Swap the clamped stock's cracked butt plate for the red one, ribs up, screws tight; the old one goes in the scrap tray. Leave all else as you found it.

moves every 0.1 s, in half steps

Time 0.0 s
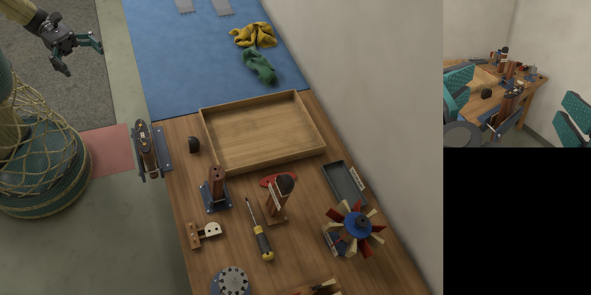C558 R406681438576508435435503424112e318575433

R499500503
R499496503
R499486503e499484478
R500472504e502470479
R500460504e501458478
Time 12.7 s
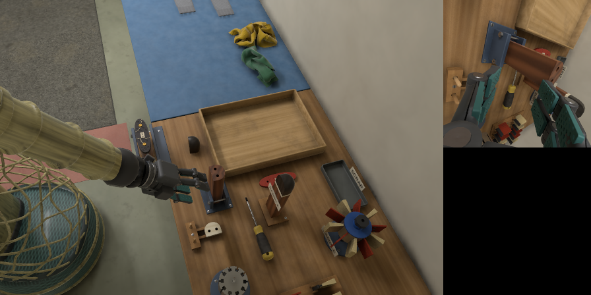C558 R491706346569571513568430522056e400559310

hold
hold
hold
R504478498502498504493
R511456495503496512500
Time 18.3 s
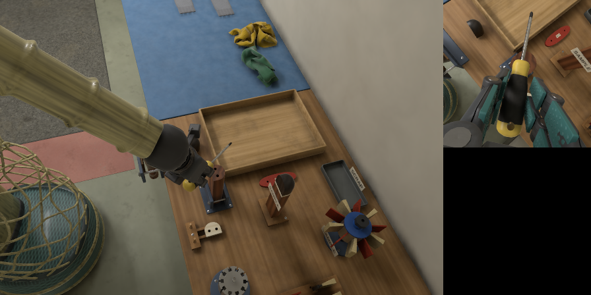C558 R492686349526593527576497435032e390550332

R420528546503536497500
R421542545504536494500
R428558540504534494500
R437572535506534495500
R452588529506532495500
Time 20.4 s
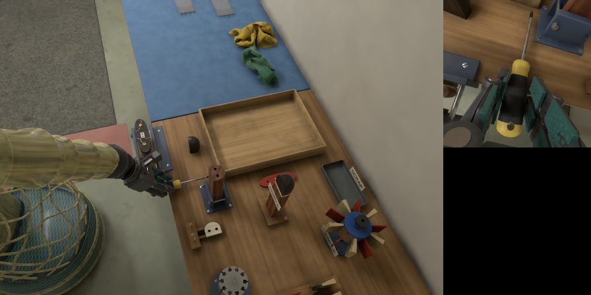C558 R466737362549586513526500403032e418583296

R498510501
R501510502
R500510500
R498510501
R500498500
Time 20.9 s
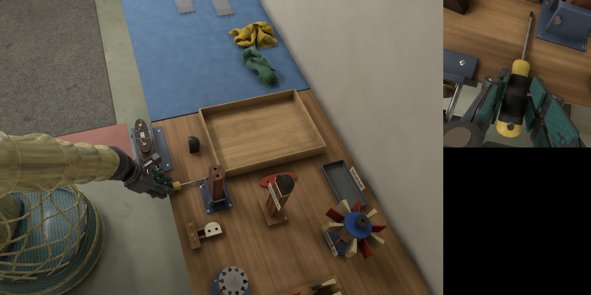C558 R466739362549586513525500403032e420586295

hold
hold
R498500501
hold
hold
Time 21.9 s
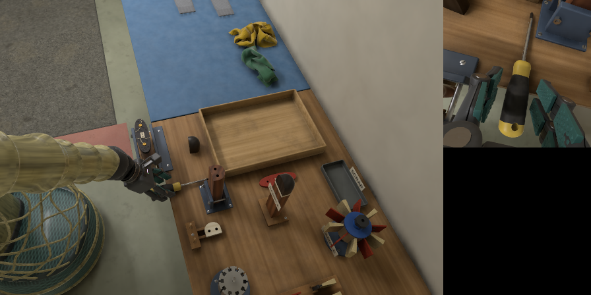C558 R466739362549586513525500403052e420586296

R496504502502498490500
R492506502506494475500
R489508496512492459500
R487508495515496447500e522634384
R484508499517498442500e524644412
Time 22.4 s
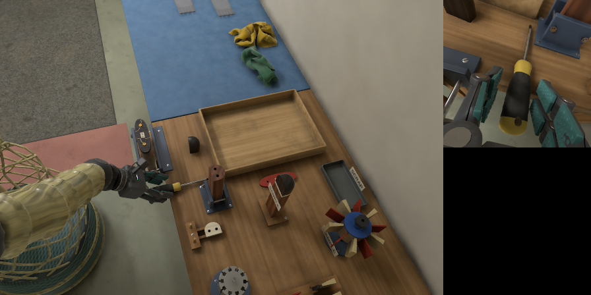C558 R464741361565573519529499404052e424606276

R485506500519500441500e524640441
R491506500521500440500e524636465
R496508500519498441500e524630489
R498508501517500446500e522616505
R499506503515500456500
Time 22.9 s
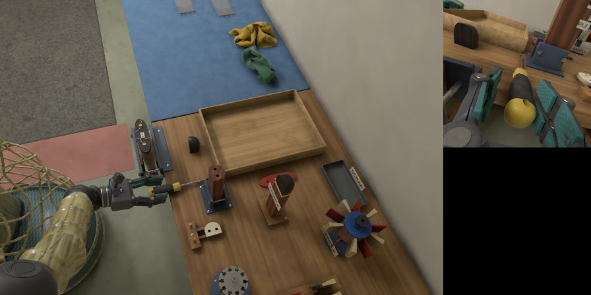C558 R462743361593522528529500404052e430640268

R499504503510500469500
hold
hold
hold
R500500496500498500500
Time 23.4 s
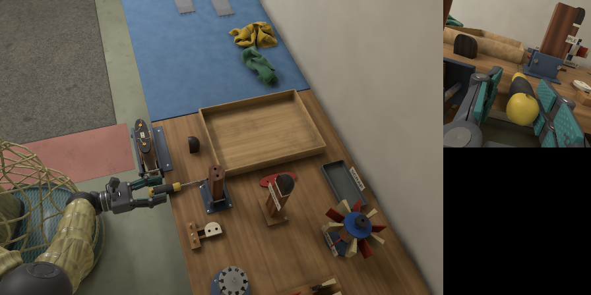C558 R462743361595508529529500404052e431648269

R502502490500494500460
R503502492500496500460
R501500497500500500460
R501500502500500500467
hold
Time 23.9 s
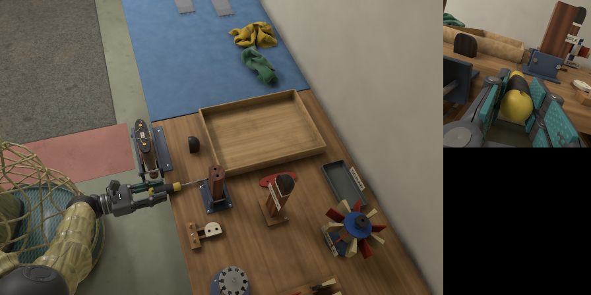C558 R462744360595508531531500405031e430647268

R500500500
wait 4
R499500498
hold
hold
hold
R500488500499500503500
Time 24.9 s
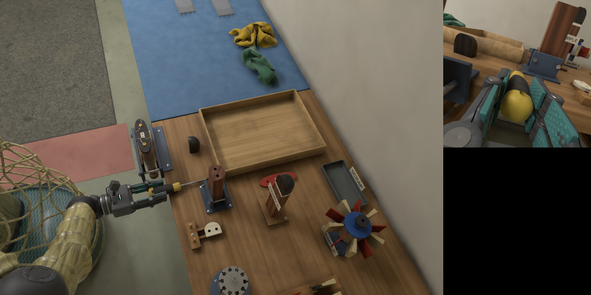C558 R462744360595508531531500405031e430647268

R500472500496500506500
R500440500490502522500e462444440
R499412503487502539500e429428394
R496404500489500544500e418428392
R496410500490500542500e424438411
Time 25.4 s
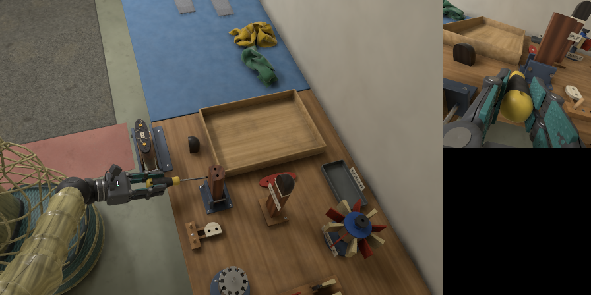C558 R462727359590534528529500404031e418632250

R499416503494502540500e435444431
R501420502504508542500e448434462
R497424499514518544500
R497426499519524546500
R498426501516528545500
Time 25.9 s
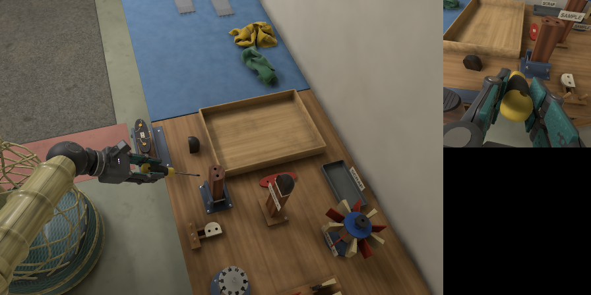C558 R461706359571566523516517403031e404612241

R498430501514532544500
R498432501511532543500
R500430500509534544500e484458509
R499428503507538545500e495468518
R498428505504540547500e503462531
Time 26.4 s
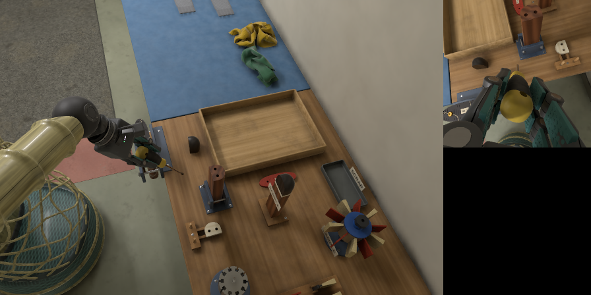C558 R460686360544589514476526407031e398596244

R495424513501544550500e512460545
R489418534495552557500
R481420555490560560500
R473446585492566541500
R470480602497564517500
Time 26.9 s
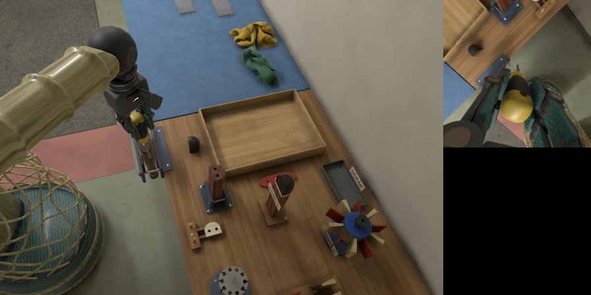C558 R457666369504600502431504428031e404583265

R476508581497550503500
R486520551500534500500
R496520520
R500508504500504500500
hold
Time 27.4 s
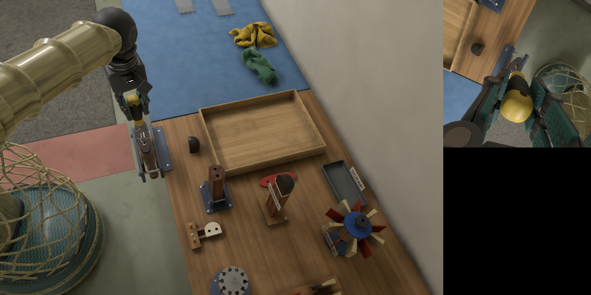C558 R452668385500600500411500454031e407577278

hold
hold
R499504503
R496506506
R493504510
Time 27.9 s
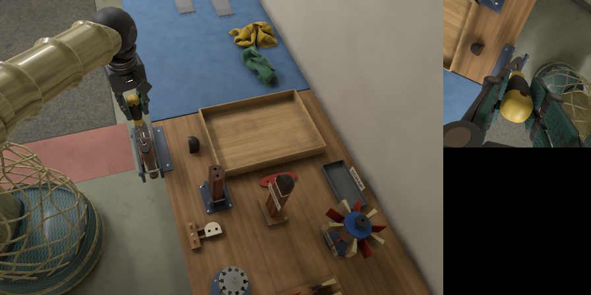C558 R452669385500600500411500454031e408577279

R494504511
R495506509
R498508505
R501510502
R500510500
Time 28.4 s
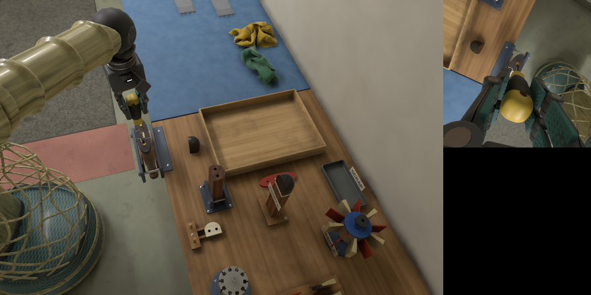C558 R451671387500600500411500454031e409577281

R500500500
hold
hold
hold
hold
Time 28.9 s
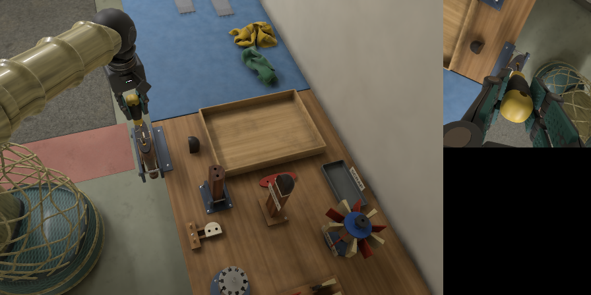C558 R451671387500600500411500454031e408577281

hold
R500504500502502499500
R500510500502494499500
R498508501501456502500
R500506500501414502500
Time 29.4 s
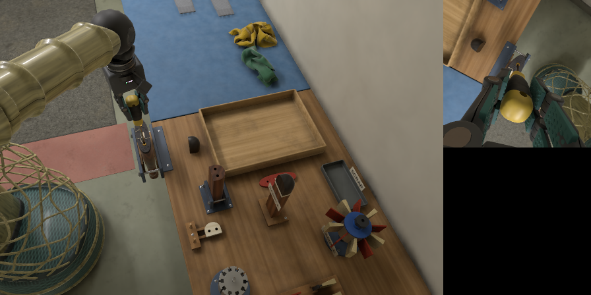C558 R451672387501600500414501449031e409579280

R502506499501394502500
R502506499503392501500
R502506499503392501500e524556471
R503506501503392501500
R503506501504392500500
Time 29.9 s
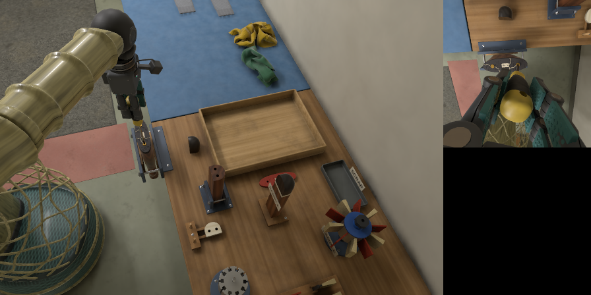C558 R451672386499600498504498400031e416591275

R502506499504394500500
R502506499504394500500e516550477
R502504499503394501500
R503504501503396501500
R502504499503396501500e516546486
